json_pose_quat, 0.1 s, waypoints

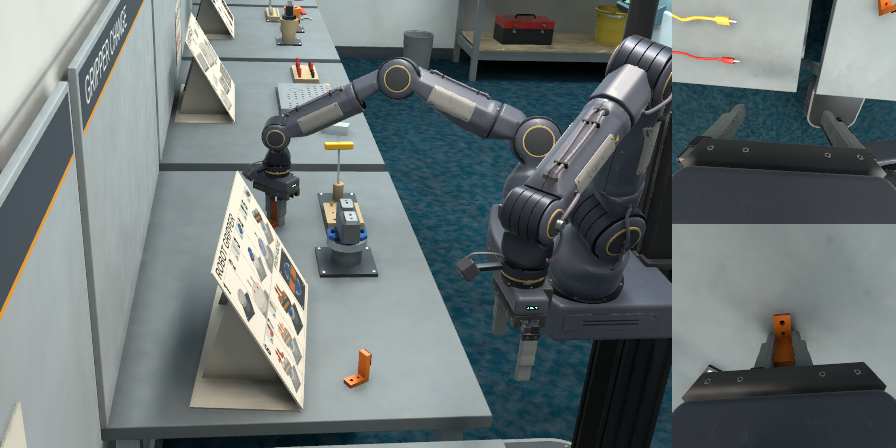R 633 -356 14, 0 0 -100, 71 -70 0, 21. L 322 501 207, 0 0 -100, 0 -100 0, 110. Base. Camera 734 1535 921, -12 -89 -43, -99 11 5
{"right": {"position": [0.633, -0.356, 0.014], "rotation": [0.000, 0.922, 0.387, -0.001], "gripper": 0.021}, "left": {"position": [0.322, 0.501, 0.207], "rotation": [0.000, -1.000, 0.000, 0.001], "gripper": 0.110}, "base": [0.000, 0.000, 0.000]}

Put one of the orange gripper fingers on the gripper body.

{"right": {"position": [0.624, -0.345, 0.094], "rotation": [0.001, 0.924, 0.383, 0.000], "gripper": 0.000}, "left": {"position": [0.322, 0.502, 0.207], "rotation": [0.000, -1.000, 0.000, 0.000]}, "base": [-0.001, 0.000, 0.000]}
